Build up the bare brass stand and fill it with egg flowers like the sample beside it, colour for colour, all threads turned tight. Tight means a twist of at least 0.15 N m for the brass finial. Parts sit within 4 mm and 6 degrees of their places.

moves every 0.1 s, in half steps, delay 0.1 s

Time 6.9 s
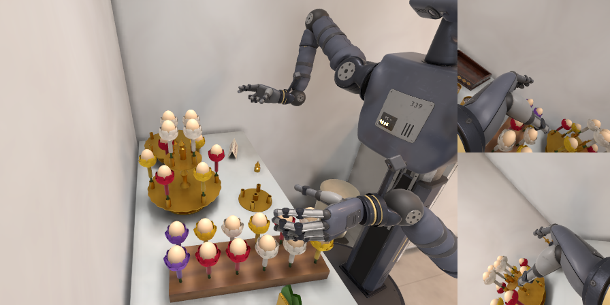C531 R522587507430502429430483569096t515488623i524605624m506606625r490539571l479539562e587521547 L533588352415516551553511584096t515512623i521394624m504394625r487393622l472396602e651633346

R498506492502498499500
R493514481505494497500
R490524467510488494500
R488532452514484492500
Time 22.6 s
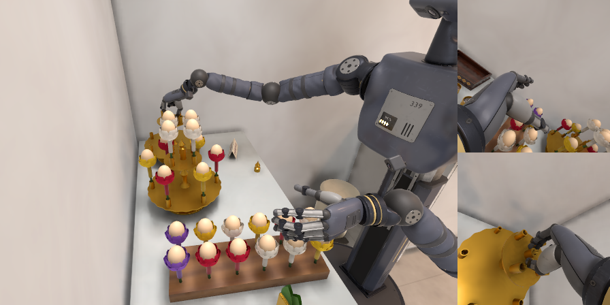C531 R436616516485598516401484505024t514526624i523564626m505565626r490543556l478541551e545589518 L533588352415516551553510584096t515512623i521394624m504394625r487393622l472396602e651633346

R504454500t501489501i500515500m501514500r500499504l501499504
R511452498499502498500r501497504
R533462492i500501500r500499505l501499503
R557476487496504498500
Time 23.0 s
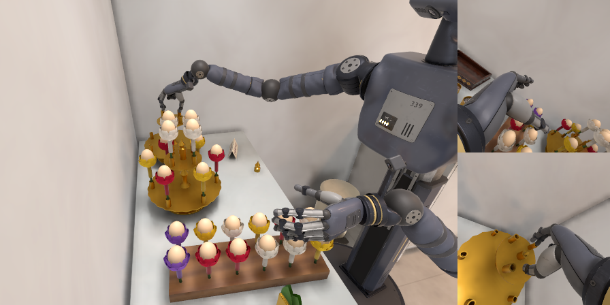C531 R437608516486598516401485505054t515513625i523582625m506581625r490541561l478540555e544586519 L533588352415516551553511584096t515512623i521394624m504394625r487393622l472396602e651633346

R582492482496504498500l501499503
R597504480495504496500l500500502
R604518476495504496500r500500501e567494567
R603528474495504496500e568494560
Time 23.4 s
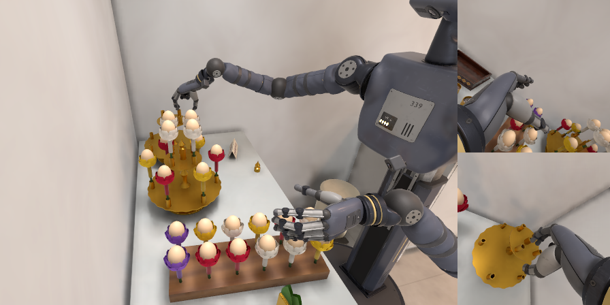C531 R456606511488598514401486509054t515513625i523581625m506582625r490540565l479539559e555587530 L533588352415516551553511584096t515512623i521394624m504394625r487393622l472396602e651633346

R603536474494506494500e566504545
R600544473493506492500e564520530
R597550475494506494500e563536516
R595554476494506494500
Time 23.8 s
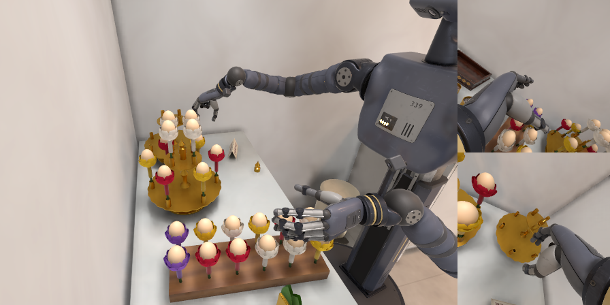C531 R478614505491599510401490513054t515513625i523581625m506582625r490540566l478539559e569588540 L533588352415516551553511584096t515512623i521394624m504394625r487393622l472396602e651633346

R593556477494506494500
R593558477494506494500
R592558476494506494500
R592558476497506495500
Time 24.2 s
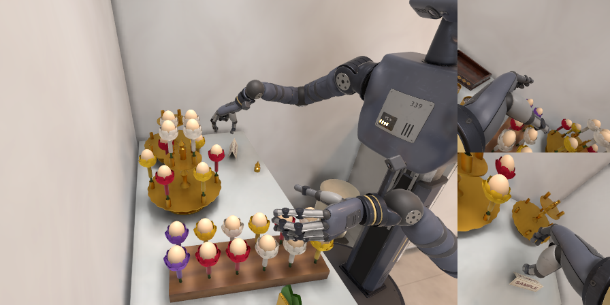C531 R498626500494600506402493518054t515513625i523581625m506582625r490540566l478539559e584599541 L533588352415516551553511584096t515512623i521394624m504394625r487393622l472396602e651633346

R591558477497504495500
R590558475495504496500
R590560475495504496500
R586560477495504496500e583514488
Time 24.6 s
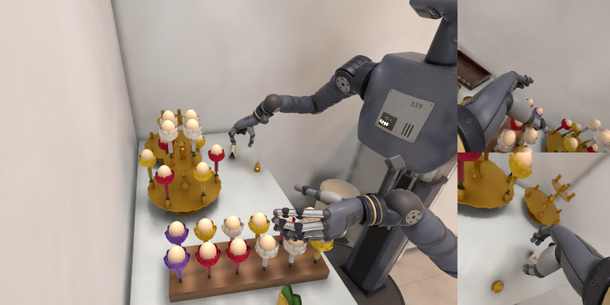C531 R518638494497600504402497521054t515513625i523581625m506582625r490540566l478539559e602607539 L533588352415516551553511584096t515512623i521394624m504394625r487393622l472396602e651633346

R574558480495504496500e575508488
R560556483496504498500e564508486
R540550488
R520540495499502498500
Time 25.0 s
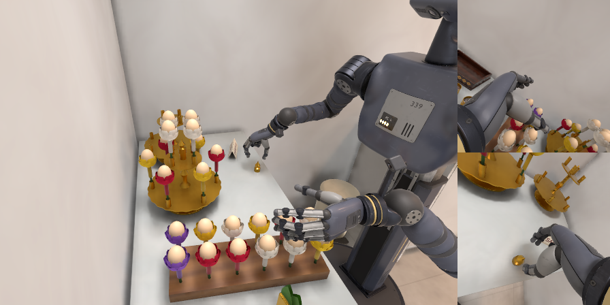C531 R532649490499600501403499524054t515513625i523581625m506582625r490540566l478539559e618610535 L533588352415516551553511584096t515512623i521394624m504394625r487393622l472396602e651633346

R508524498
hold
hold
hold
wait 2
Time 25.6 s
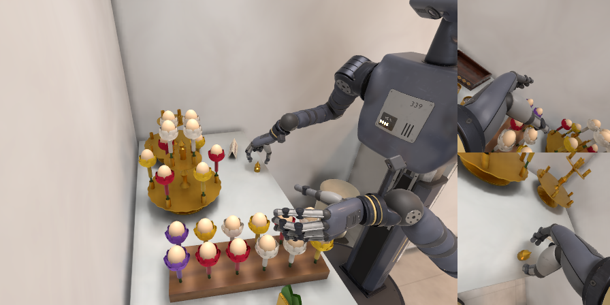C531 R534655489500600500403500525054t515513625i523581625m506582625r490540566l478539559e622611534 L533588352415516551553511584096t515512623i521394624m504394625r487393622l472396602e651633346

R498500501
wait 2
R500500500
hold
R500504500t500504500i500496500m500496500
R500520500t500505500i500495500m500495500
R500538500498500501500m500495500
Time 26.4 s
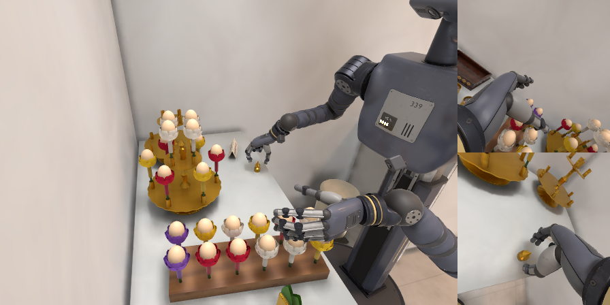C531 R534656489500600500403500525051t515514625i523579625m506580625r490540566l478539559e622611534 L533588352415516551553511584096t515512623i521394624m504394625r487393622l472396602e651633346

R500542500t500504500i500495500m500495500
R502536499t500505499i500495500m500495500
R500524500m500495500
R500514500t500505500i500496500m500495500
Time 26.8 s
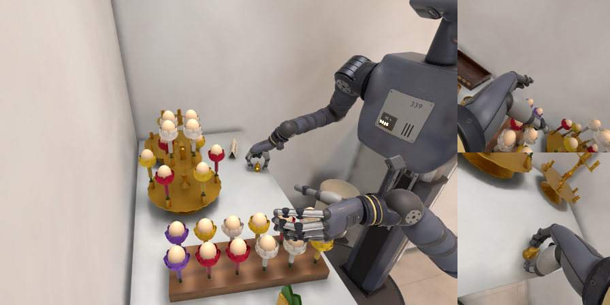C531 R534664489500600500403500525038t515520624i523573625m506573625r490540566l478539559e624613531 L533588352415516551553511584096t515512623i521394624m504394625r487393622l472396602e651633346

Ri500496500m500495500
R500502500t500503500i500496500m500495500
Rt500505500i500496500m500495500
Rt500505500i500496500m500495500
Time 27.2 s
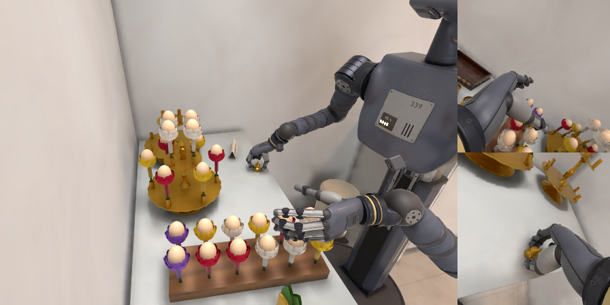C531 R534665489500600500403500525029t516524624i523568625m506567625r490540566l478539559e624613531 L533588352415516551553511584096t515512623i521394624m504394625r487393622l472396602e651633346

Ri500496500m500495500
Rt499499500i500496500m500495500
Rt499501499i501500500m500499499
Rt500508498i500498499m500497498r500500499
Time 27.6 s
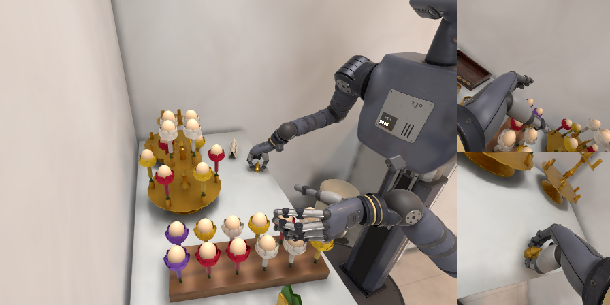C531 R534665489500600500403500525024t515525625i523564625m506563626r490540566l478539559e624613531 L533588352415516551553511584096t515512623i521394624m504394625r487393622l472396602e651633346

Rt501516496i499496498m500496497r500500497l501501498
Rt502518495i499493498m500493497
Rt502516496m500492497r500500497l501501497
Rr500500497
